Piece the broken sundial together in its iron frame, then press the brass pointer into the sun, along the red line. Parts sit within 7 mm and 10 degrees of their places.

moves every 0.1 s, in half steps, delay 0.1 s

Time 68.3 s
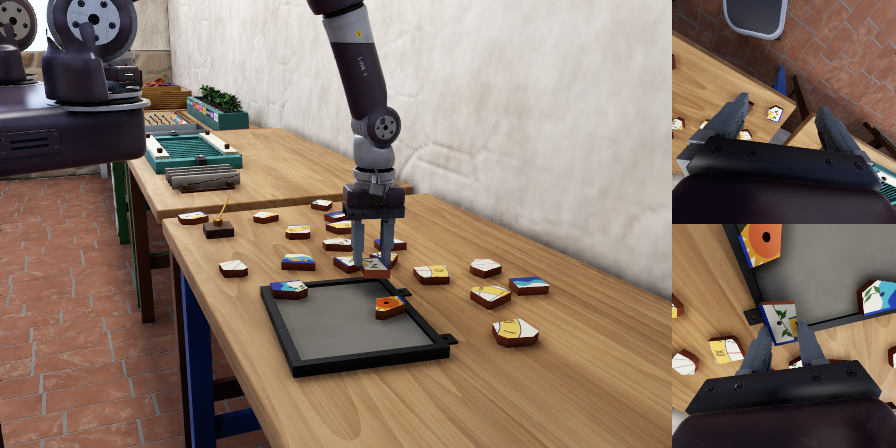C517 R517595504501600500402501481038e488476492 L389552583500600500430500572094e373430560

R498506500
hold
R498500500
hold
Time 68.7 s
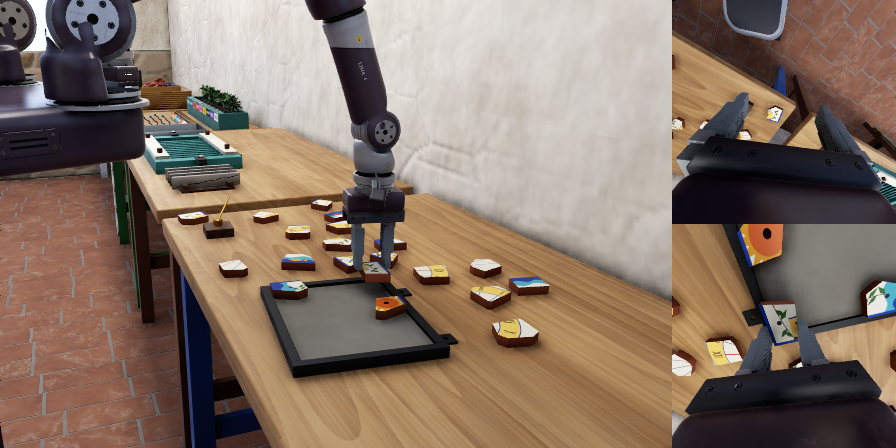C517 R517596504501600500402501481038e488477492 L389552583500600500430500572094e373430560

hold
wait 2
R498498502
hold
hold
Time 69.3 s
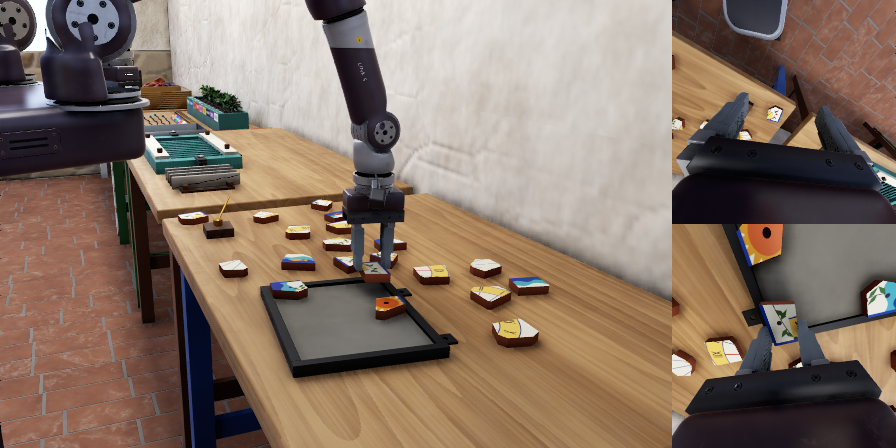C517 R517596504501600500402501481038e488477492 L389552583500600500430500572094e373430560

hold
R498498498
R498502498
R496506497
R496508497
R498510500
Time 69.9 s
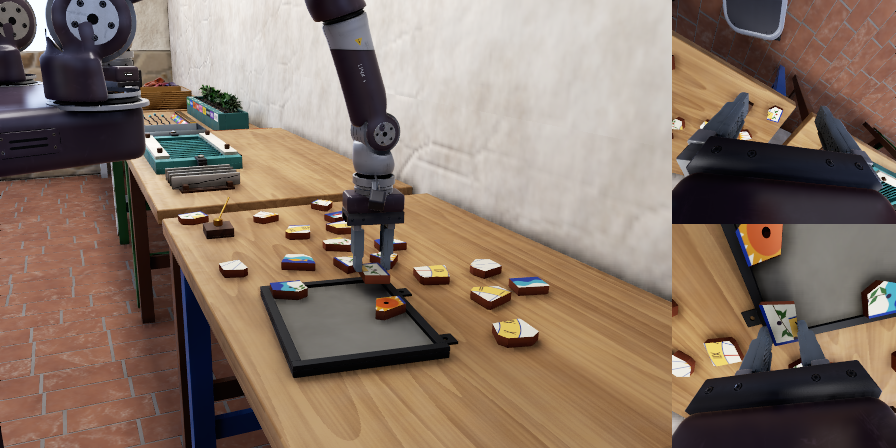C517 R517598504501600500402501481038e488478492 L389552583500600500430500572094e373430560

R498510500
R498508500
R498508498
R498510500
